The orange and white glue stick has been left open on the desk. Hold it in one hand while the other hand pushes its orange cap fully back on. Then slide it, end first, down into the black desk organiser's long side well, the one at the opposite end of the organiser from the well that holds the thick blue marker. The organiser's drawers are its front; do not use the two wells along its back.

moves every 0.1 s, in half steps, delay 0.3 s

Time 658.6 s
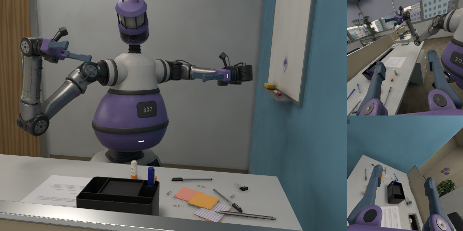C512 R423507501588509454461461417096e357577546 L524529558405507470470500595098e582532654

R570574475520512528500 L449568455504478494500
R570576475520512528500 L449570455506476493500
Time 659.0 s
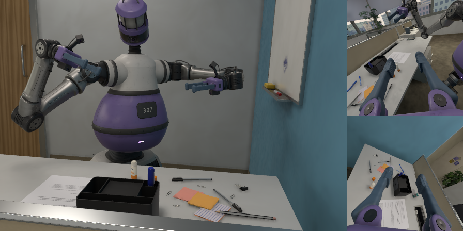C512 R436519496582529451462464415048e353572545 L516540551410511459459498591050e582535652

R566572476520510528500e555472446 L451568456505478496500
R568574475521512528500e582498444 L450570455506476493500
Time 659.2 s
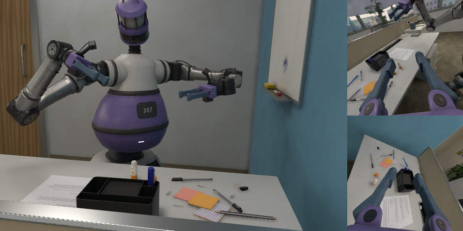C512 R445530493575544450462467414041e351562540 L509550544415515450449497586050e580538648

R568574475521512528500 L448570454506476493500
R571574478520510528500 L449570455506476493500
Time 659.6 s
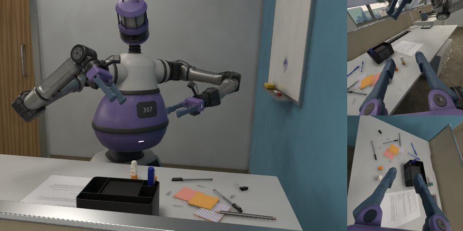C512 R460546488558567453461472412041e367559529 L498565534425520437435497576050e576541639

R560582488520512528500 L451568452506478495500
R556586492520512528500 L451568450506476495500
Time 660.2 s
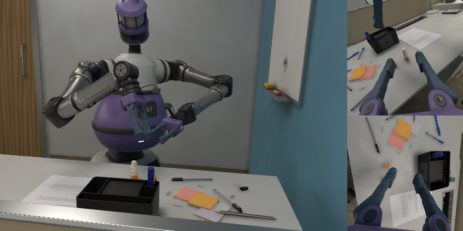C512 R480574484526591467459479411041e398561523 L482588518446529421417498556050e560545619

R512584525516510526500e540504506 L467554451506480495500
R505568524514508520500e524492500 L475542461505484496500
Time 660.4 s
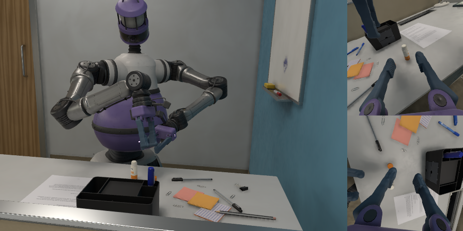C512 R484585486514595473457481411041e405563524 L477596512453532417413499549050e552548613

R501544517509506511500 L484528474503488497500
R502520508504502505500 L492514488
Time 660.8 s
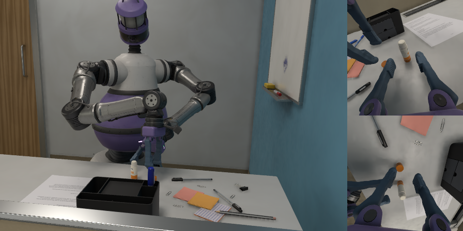C512 R485600491498598482455483412041e412563524 L471605503465536414407500538050e538552606

hold
hold
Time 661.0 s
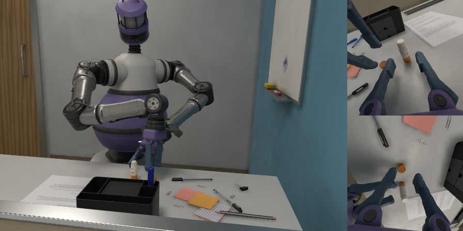C512 R485601491497599483455484412041e412563525 L471606503465536413407500537050e538552606

R498522501 L491508480
R499542503 L483516457
R498550501 L477520451
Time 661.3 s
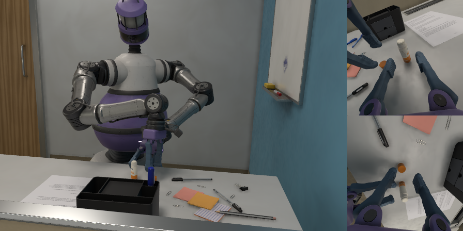C512 R485600491497599483455484412041e412563525 L471606503465536413407500537050e538552606

R500546500 L481518454
R499536503 L486514465
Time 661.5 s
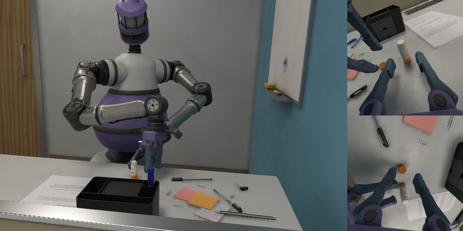C512 R485604491497598483455484412041e412564525 L470607500465536413407500537050e536553605

R499526503 L488510475
R500514500 L494506487
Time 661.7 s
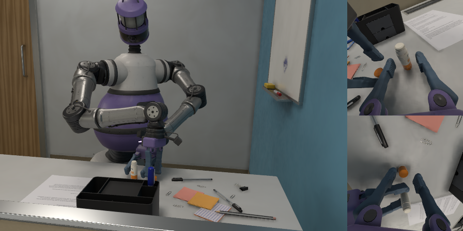C512 R485610491497599483455484412041e411567526 L467610493465536413407500537050e525557603

L498502496
L501500497
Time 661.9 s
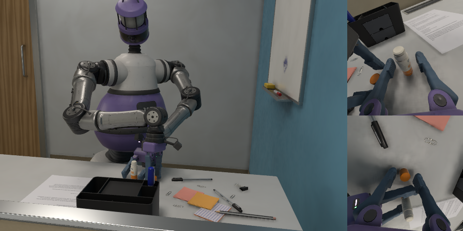C512 R485613492497599483455484412041e411568527 L466611490465536413407500537050e521559602

hold
R500500500 L500500500
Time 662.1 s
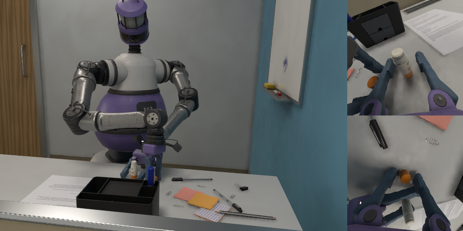C512 R485614491497599483455484412041e411568527 L466611490465536413407500537050e520559602

hold
hold
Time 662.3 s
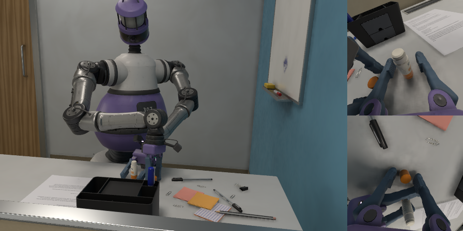C512 R485614491497599483455484412041e411568527 L466611489465536413407500537050e519560602

R500500500500500500460 L500500500500500500460
L500500500500500500460
L500500500500500500460
L500500500500500500460
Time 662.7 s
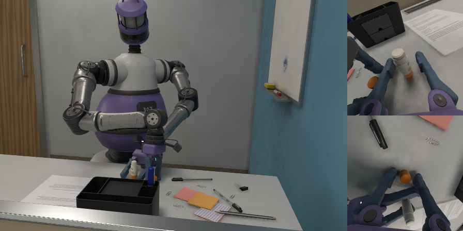C512 R485614491497599483455484412041e411568527 L466611489465536413407500537050e519560602

hold
hold
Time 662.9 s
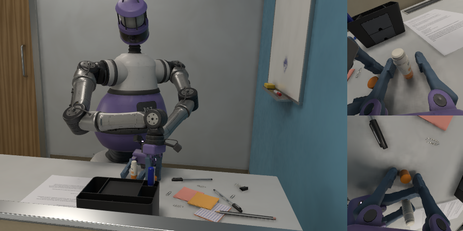C512 R485614491497598483455484412022e411568527 L466611489465536413407500537028e519560602

hold
hold
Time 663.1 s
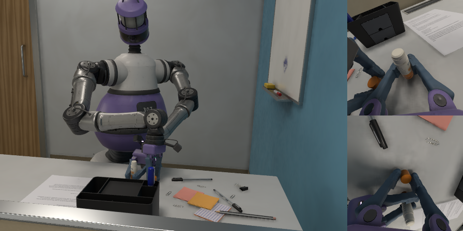C512 R485614491497599483455484412022e411568527 L466611489465536413407500537011e519560602

R496478502500508500500
R495458503500518500500 L500498500
R495452503500526500500 L500490500
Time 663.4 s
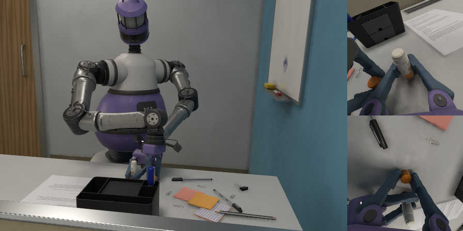C512 R485614491497599483455484412022e411568527 L466611489465536413407500537011e519560602

R495456503500532500500e505480491 L503480501
R493458503500534500500e503472488 L505476502
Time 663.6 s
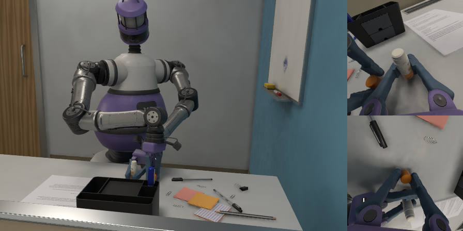C512 R485611492497598483451484414022e411568526 L466611489465536413407500537011e519560602

R492458502500534500500e502466486 L504476505
R492458502500534500500e502464486 L505478506
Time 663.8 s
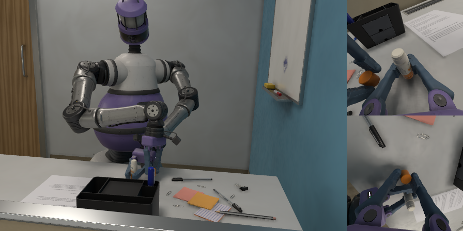C512 R484606492495599483442484420022e411566526 L466610489465536413407500537011e520559602

R493458503500534500500e501466488 L509482505
R491460504501534502500e499466489 L506490504
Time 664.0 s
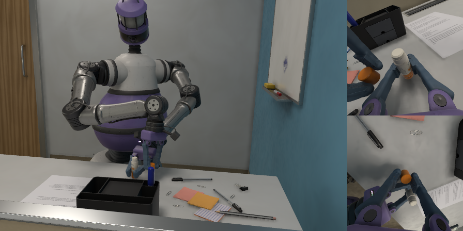C512 R483600492493598484430484431022e412561524 L466606490465536413407500537011e523554601

R486460504503534501500e497464488 L501496502
R480462505502534499500e489470490
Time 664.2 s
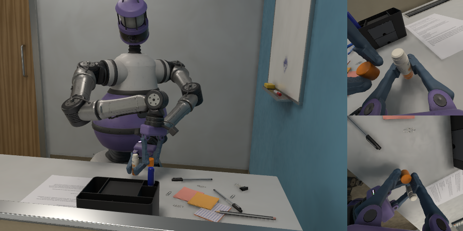C512 R482596493491598485423484438022e412559523 L467605490465536413407500537011e524553601

R479466507500534500500e481470491
R472474511500534500500e480470490
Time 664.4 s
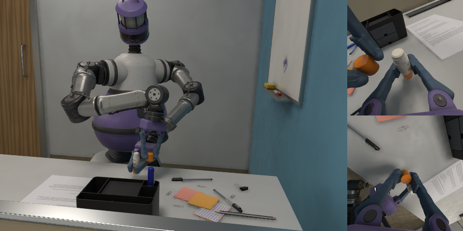C512 R480591493488598487414483452022e412554521 L467604491465536413407500537011e525552601

R468480512500534500500e470476492
R464490512500532500500e466480494
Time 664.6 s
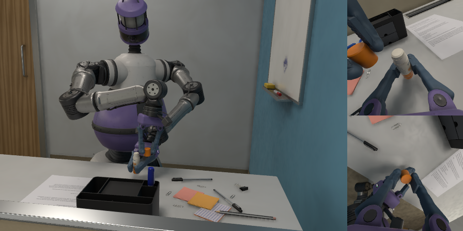C512 R478587494487598489408484463022e410550520 L468604491465536413407500537011e525552601

R468498512501526502500e465482496
R479504507503516501500e477486497
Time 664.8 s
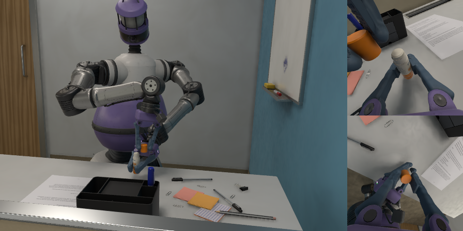C512 R474584495486598490404484476022e406548519 L467604491465536413407500537011e525552601

R493506503e488490499
R498506501500500500500e493490499
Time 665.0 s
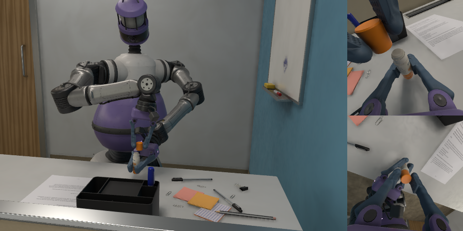C512 R471584496485598492402483486022e403546518 L467604491465536413407500537011e525552601

R500504500e493488499
R500504500e499490498
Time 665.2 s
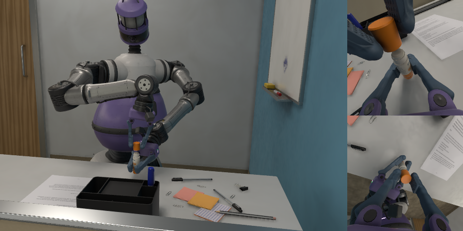C512 R470585497484598493402483488022e401544518 L467604491465536413407500537011e525552601

Re497492499
hold
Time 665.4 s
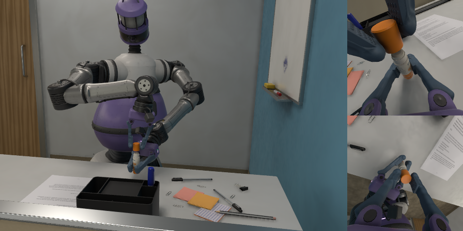C512 R470585497484598492402484488022e401543518 L467604491465536413407500537011e525552601

hold
hold
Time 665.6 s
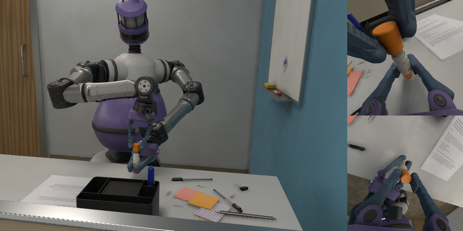C512 R470586497484598493402483488022e401542518 L467604491465536413407500537011e525552601

R500508500
R500512500e497492499
R500512500498500501500e499488498
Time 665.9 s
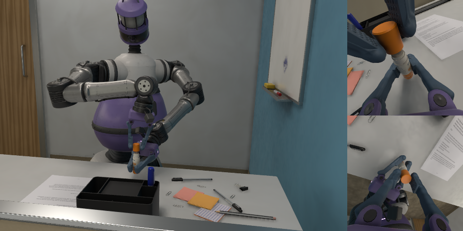C512 R470586497484598492402484488022e401542518 L467604491465536413407500537011e525552601

R500508500e497490499
hold
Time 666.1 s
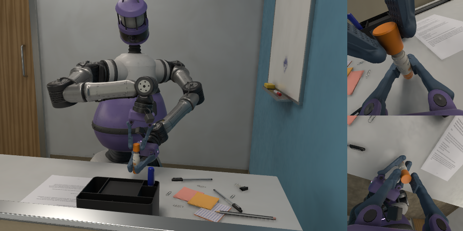C512 R470587497484598493402483488022e400542518 L467604491465536413407500537011e525552601

R500502500
hold
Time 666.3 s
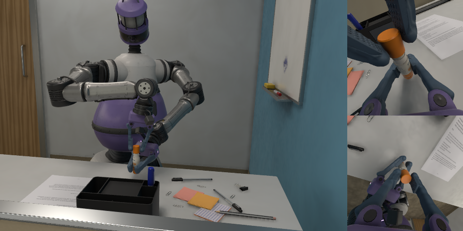C512 R470588497484598492402483488022e400541518 L467604491465536413407500537011e525552601

hold
R500508500
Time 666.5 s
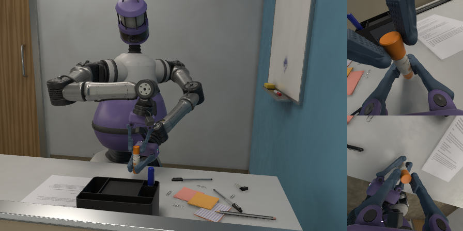C512 R470588497484598492402483488022e400540517 L467604491465536413407500537011e525552601

R500518500
R500522500
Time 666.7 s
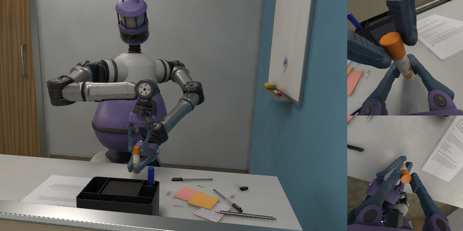C512 R470588497484598492402483488022e400540518 L467604491465536413407500537011e525552601

R500522500
R500524500
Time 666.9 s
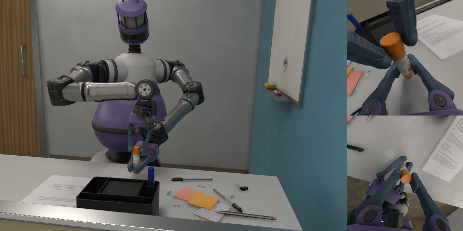C512 R470589497484598492402483488022e400541518 L467604491465536413407500537011e525552601

R500530500
R497532499
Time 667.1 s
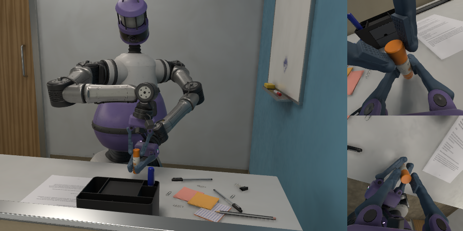C512 R470592497484598492402483488022e400542518 L468604491465536413407500537011e525552601

R497532499
hold
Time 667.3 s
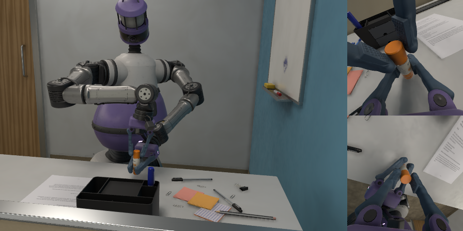C512 R470593497484598492402484488022e400542518 L467605491465536414407500537011e525553601

hold
hold
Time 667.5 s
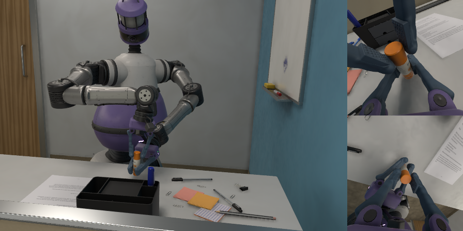C512 R470594497485598491402484488021e400543518 L468606491465536414407499537011e525554602

R494508501
R494494501
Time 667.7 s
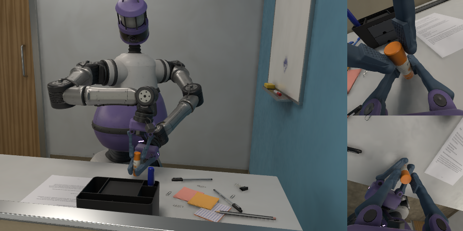C512 R470594497485598491402484488021e400543518 L468606491465536414407499537011e525554602

R496490502 L500486500499500498500
R498492501
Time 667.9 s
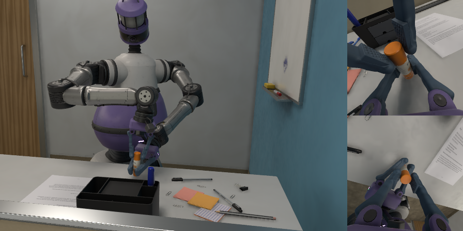C512 R470594497485598491402484488021e400543518 L467605491465536414407499537011e525554602

R498494501
hold
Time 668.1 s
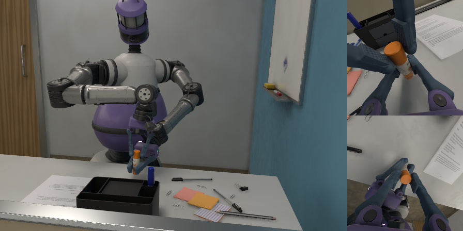C512 R470592497485598491402484488021e400542518 L467604491465536413407499537011e525552601

L503504501
hold
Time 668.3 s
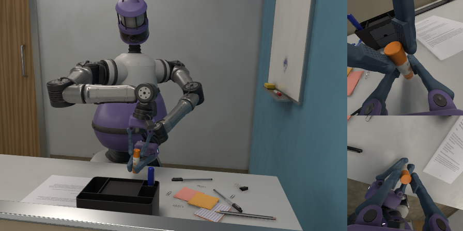C512 R470591497485598491402484488021e400542518 L467603491465536413407499537011e525552601

L504504500500500500540
L502504499500500500540
L504504498500500500540
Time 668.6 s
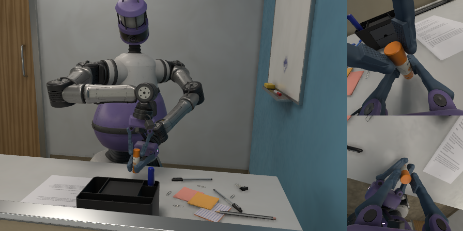C512 R470591497485598492402484488021e400542518 L467603491465536413407500537011e525552601

L503504501500500500535
hold
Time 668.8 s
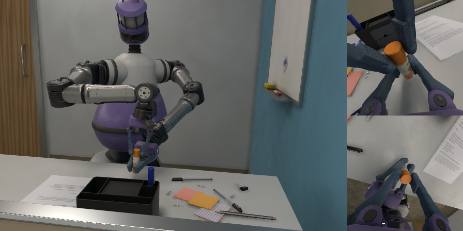C512 R470591497485598492402484488021e400542518 L467603491465536413407500537017e525552601

L498500501
hold
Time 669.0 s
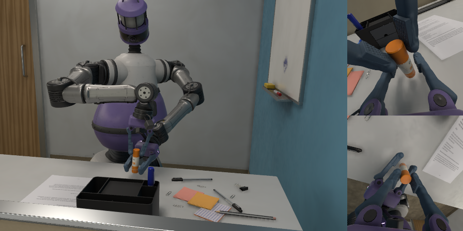C512 R470591497484598492402483488021e400542518 L468604491465536413407499537050e525552601

hold
hold
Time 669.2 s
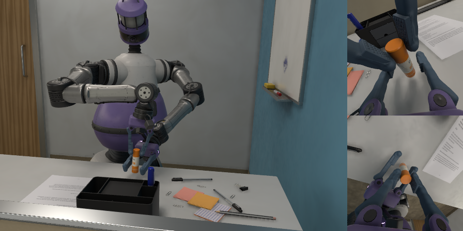C512 R470591497484598492402483488021e400542518 L468604491465536413407499537052e525552601

Le504510505
Le505520506
Le504524509
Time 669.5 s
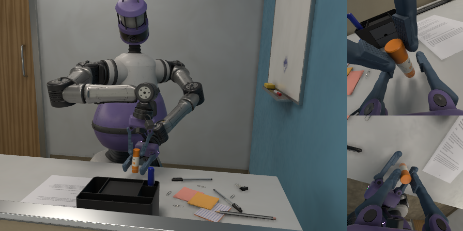C512 R470591497484598492402483488021e400542518 L468604491465536413407500537052e525552601

Le502526510
Le502526510
